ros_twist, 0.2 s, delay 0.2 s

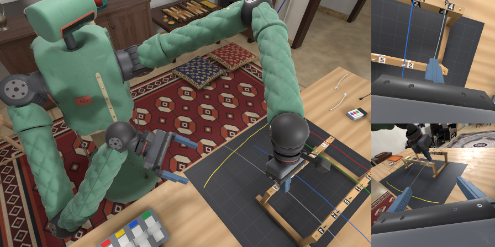R 678 199 1036, 62 72 -31, 76 -66 0, 110. L 855 426 980, 33 5 -94, 16 -99 0, 0. Camera 960 50 1586, -58 29 -76, 46 89 -1

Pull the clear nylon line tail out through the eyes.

right_twist: {linear: {x: 0.002, y: 0.001, z: -0.001}, angular: {x: 0.00, y: 0.00, z: 0.00}}
right_gripper: {position: 0.110}
left_twist: {linear: {x: 0.148, y: 0.022, z: -0.002}, angular: {x: -0.02, y: 0.14, z: 0.00}}
left_gripper: {position: 0.000}
